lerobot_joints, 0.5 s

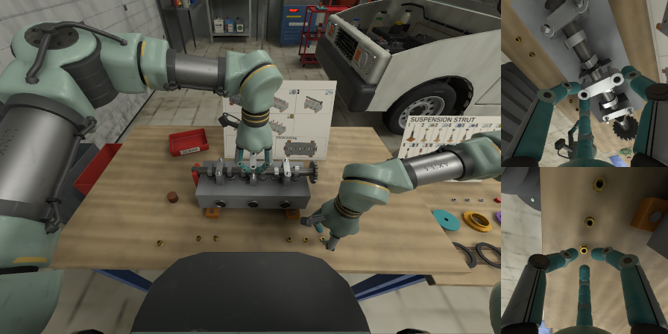R joints 99 49 -121 141 -130 83 -92, 319 -217 893, 0 0 -100, 95 -32 0, 24, tips 0 -20 147, 17 10 147, -17 10 147. L joints 107 11 -103 97 -103 96 52, 456 -9 1029, -1 2 -100, 100 -3 -1, 49, tips 0 67 147, 13 -7 148, -14 -7 148. Torso joints 385. Base. Head 0 48. Camera 105 -2 1418, 67 0 -74, 0 -100 0
{"right_j1.pos": 98.9, "right_j2.pos": 49.1, "right_j3.pos": -121.3, "right_j4.pos": 140.8, "right_j5.pos": -130.1, "right_j6.pos": 83.0, "right_j7.pos": -92.1, "right_grip.pos": 17, "right_thumb_x.pos": 0.0, "right_thumb_y.pos": -19.6, "right_thumb_z.pos": 146.9, "right_index_x.pos": 17.4, "right_index_y.pos": 10.1, "right_index_z.pos": 146.6, "right_middle_x.pos": -17.1, "right_middle_y.pos": 9.9, "right_middle_z.pos": 146.8, "left_j1.pos": 107.3, "left_j2.pos": 10.7, "left_j3.pos": -102.6, "left_j4.pos": 96.8, "left_j5.pos": -102.8, "left_j6.pos": 96.5, "left_j7.pos": 51.8, "left_grip.pos": 35, "left_thumb_x.pos": 0.0, "left_thumb_y.pos": 67.2, "left_thumb_z.pos": 146.9, "left_index_x.pos": 13.3, "left_index_y.pos": -7.5, "left_index_z.pos": 148.1, "left_middle_x.pos": -13.6, "left_middle_y.pos": -7.4, "left_middle_z.pos": 147.8, "t1.pos": 384.8, "forward.pos": 0.0, "left.pos": 0.0, "turn_left.pos": 0.0, "pan.pos": -0.1, "tilt.pos": 47.9}

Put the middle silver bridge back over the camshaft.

{"right_j1.pos": 98.9, "right_j2.pos": 49.1, "right_j3.pos": -121.3, "right_j4.pos": 140.8, "right_j5.pos": -130.1, "right_j6.pos": 83.0, "right_j7.pos": -92.1, "right_grip.pos": 17, "right_thumb_x.pos": 0.0, "right_thumb_y.pos": -19.9, "right_thumb_z.pos": 147.0, "right_index_x.pos": 17.2, "right_index_y.pos": 10.0, "right_index_z.pos": 147.2, "right_middle_x.pos": -17.4, "right_middle_y.pos": 10.1, "right_middle_z.pos": 147.0, "left_j1.pos": 104.6, "left_j2.pos": 10.6, "left_j3.pos": -103.8, "left_j4.pos": 97.6, "left_j5.pos": -104.9, "left_j6.pos": 94.2, "left_j7.pos": 54.0, "left_grip.pos": 24, "left_thumb_x.pos": 0.0, "left_thumb_y.pos": 60.9, "left_thumb_z.pos": 148.0, "left_index_x.pos": 3.8, "left_index_y.pos": -2.0, "left_index_z.pos": 143.6, "left_middle_x.pos": -4.8, "left_middle_y.pos": -3.2, "left_middle_z.pos": 143.2, "t1.pos": 384.8, "forward.pos": 0.1, "left.pos": 0.0, "turn_left.pos": 0.0, "pan.pos": -0.2, "tilt.pos": 47.8}
